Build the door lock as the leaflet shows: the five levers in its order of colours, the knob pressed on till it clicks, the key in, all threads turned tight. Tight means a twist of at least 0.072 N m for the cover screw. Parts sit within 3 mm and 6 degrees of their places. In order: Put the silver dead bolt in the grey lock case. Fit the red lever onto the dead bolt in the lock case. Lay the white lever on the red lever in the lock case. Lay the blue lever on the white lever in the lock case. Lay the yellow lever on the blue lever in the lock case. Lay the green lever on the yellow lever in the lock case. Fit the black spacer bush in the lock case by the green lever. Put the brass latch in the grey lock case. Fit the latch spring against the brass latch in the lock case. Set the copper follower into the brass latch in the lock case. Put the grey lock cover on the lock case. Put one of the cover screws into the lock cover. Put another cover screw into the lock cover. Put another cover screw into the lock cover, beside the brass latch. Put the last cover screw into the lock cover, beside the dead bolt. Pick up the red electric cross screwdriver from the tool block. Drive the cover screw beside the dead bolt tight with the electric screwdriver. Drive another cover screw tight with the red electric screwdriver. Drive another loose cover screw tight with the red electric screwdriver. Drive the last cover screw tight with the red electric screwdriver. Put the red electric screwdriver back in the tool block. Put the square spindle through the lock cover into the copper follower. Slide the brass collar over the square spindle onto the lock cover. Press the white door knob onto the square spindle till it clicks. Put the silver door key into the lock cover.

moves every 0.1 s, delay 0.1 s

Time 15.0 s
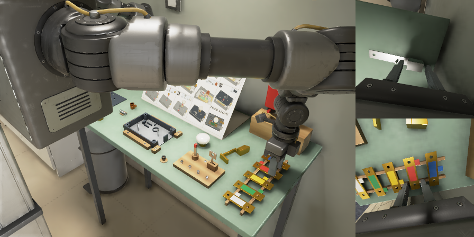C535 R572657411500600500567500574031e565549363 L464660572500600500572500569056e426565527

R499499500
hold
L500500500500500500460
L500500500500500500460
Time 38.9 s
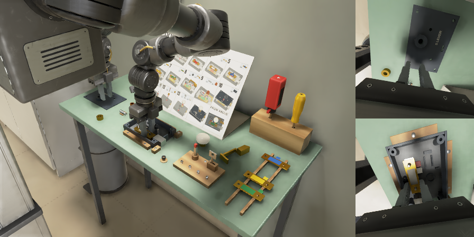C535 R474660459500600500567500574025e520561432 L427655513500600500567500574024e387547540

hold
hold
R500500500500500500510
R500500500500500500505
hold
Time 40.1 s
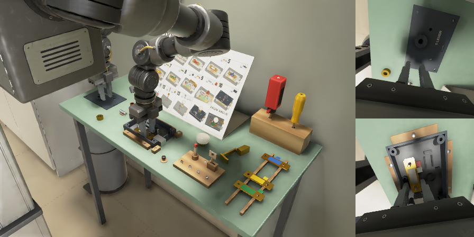C535 R474659459500600500567500574030e520560432 L427655513500600500567500574024e387547540

R516479494
R525484491
R537489486
R547492483500500500503
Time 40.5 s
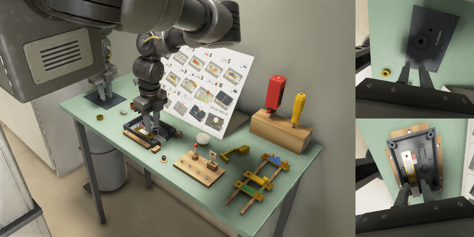C535 R480651457500600500567500574030e527554430 L427655513500600500567500574024e387547540

R556494479
R562496477500500500504
R564497476
R564498476
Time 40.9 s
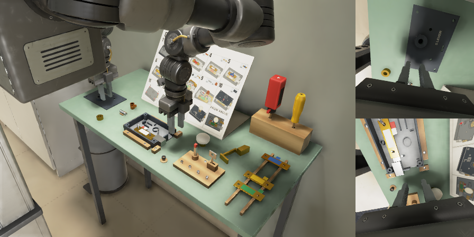C535 R502648449500600500567500574034e543549415 L427655513500600500567500574024e387547540

R564500477
R565503476
R565505476
R565508476e513491468
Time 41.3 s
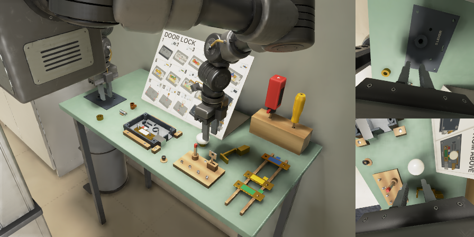C535 R529648439500600500567500574034e556544396 L427655513500600500567500574024e387547540

R564509477
R564509477
R561509478
R556509479
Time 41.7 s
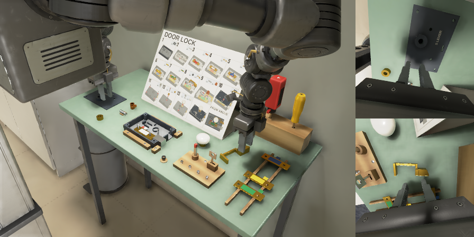C535 R556652430500600500567500574034e560541384 L427655513500600500567500574024e387547540

R546509483
R535508487
R523506492
R515503495
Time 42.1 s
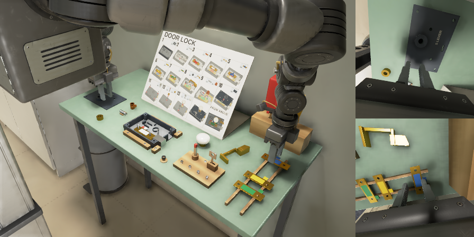C535 R576656422499600500567500574034e560543381 L427655513500600500567500574024e387547540

R507502498
hold
hold
hold
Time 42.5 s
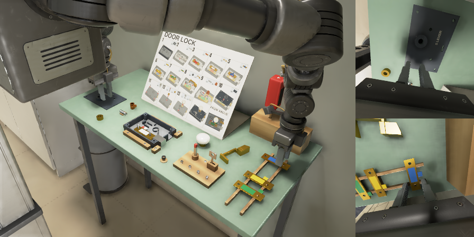C535 R580657421500600500567500574034e560544381 L427655513500600500567500574024e387547540

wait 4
R499502500
R499504500
R499507500
R500508500
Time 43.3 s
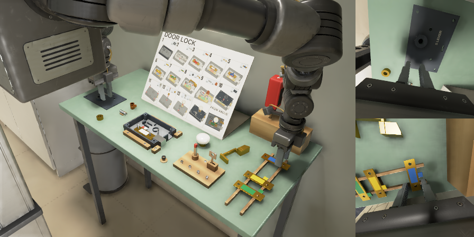C535 R580658421500600500567500574034e560544381 L427655513500600500567500574024e387547540

R500506500
R500503500
hold
hold
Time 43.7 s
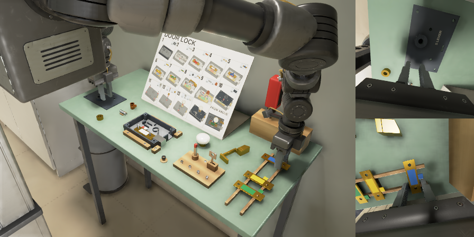C535 R580660421500600500567500574034e559546382 L427655513500600500567500574024e387547540

R500500500499500500466
hold
hold
hold
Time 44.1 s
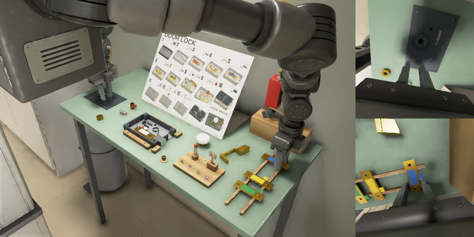C535 R580660421500600500567500574029e559546383 L427655513500600500567500574024e387547540

hold
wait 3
R500498500
R499495500
R497491501
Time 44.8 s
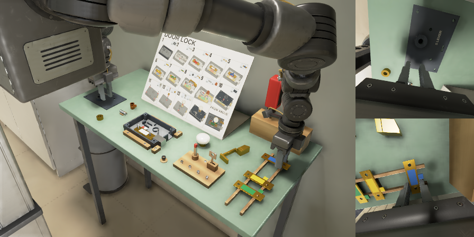C535 R580660421500600499567500574025e559546383 L427655513500600500567500574024e387547540

R494488502
R485487506
R476486509
R466486512
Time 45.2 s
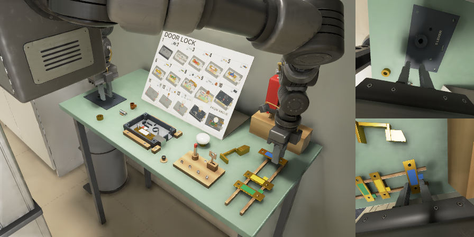C535 R576655423500600500567500574025e560543381 L427655513500600500567500574024e387547540

R457487515
R448489519
R442490522
R439492522
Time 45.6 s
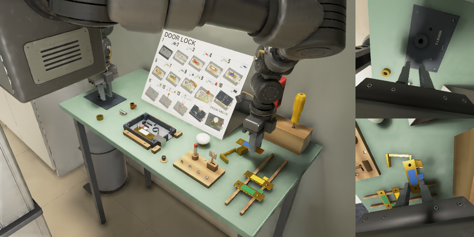C535 R557650429500600500567500574025e561540383 L427655513500600500567500574024e387547540

R437493523
R437496522e488506533
R438498522e484508538
R438500522500500500500e479512541
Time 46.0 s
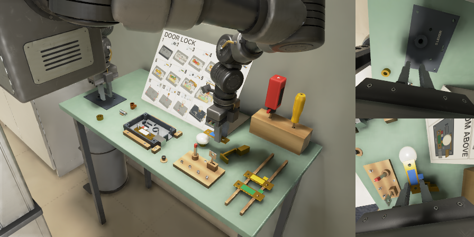C535 R531648439500600500567500574025e557542394 L427655513500600500567500574024e387547540

R438500523e475512543
R438501522
R438501523
R439503522
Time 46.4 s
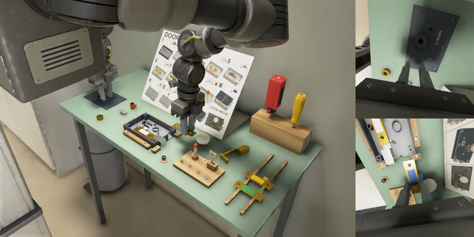C535 R505648448500600500567500574025e547547412 L427655513500600500567500574024e387547540

R442503521
R449505518
R457506515
R468508511
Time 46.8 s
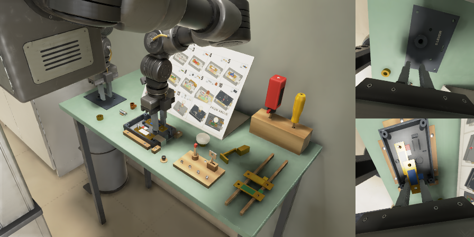C535 R482650456500600499567500574025e531553427 L427655513500600500567500574024e387547540

R477508508
R487506505
R493504502
hold
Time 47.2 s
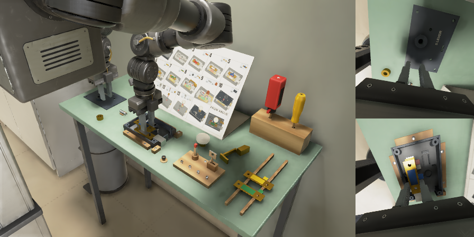C535 R473653459500600499567500574025e521557433 L427655513500600500567500574024e387547540

hold
hold
R500500500
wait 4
R500501500
R500503500
R500508500500500499500
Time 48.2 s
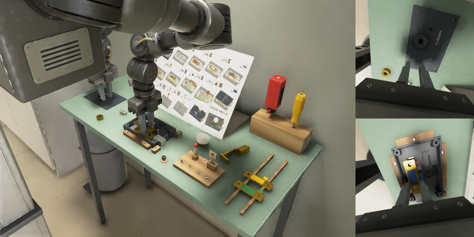C535 R473653459500600500567500574025e521557433 L427655513500600500567500574024e387547540

R500512500
R500514500
R500513499
R500509500
